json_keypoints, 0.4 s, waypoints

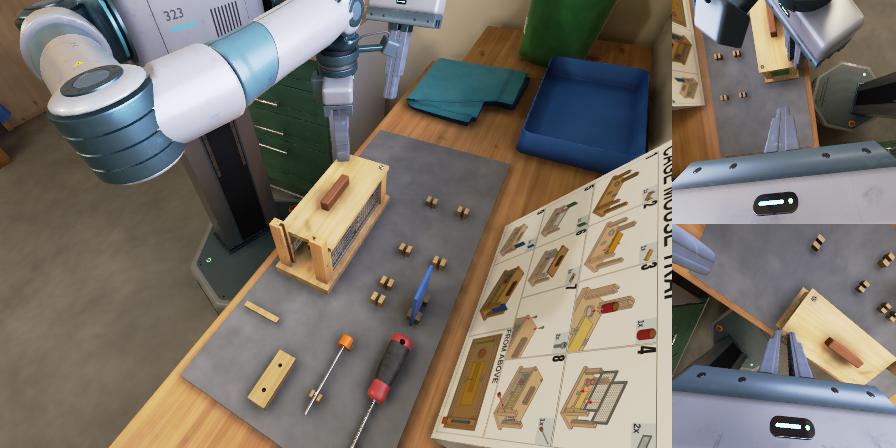R 444 83 922, 0 0 -100, 75 -66 0, 14. L 438 215 995, 12 -32 -94, -93 -36 0, 0. Base. Camera 904 -269 1362, -55 38 -75, 63 78 -7
{"right": {"points": [443.5, 83.4, 1041.8, 430.7, 94.5, 921.8, 456.3, 72.2, 921.8]}, "left": {"points": [422.6, 252.6, 1107.9, 428.2, 211.0, 995.1, 446.9, 218.2, 995.1]}, "base": [0.0, 0.0, 0.000]}

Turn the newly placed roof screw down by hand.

{"right": {"points": [443.3, 84.5, 1041.4, 440.0, 92.9, 921.3, 446.9, 74.1, 921.4]}, "left": {"points": [422.6, 252.8, 1107.9, 428.2, 211.2, 995.0, 446.9, 218.4, 995.1]}}
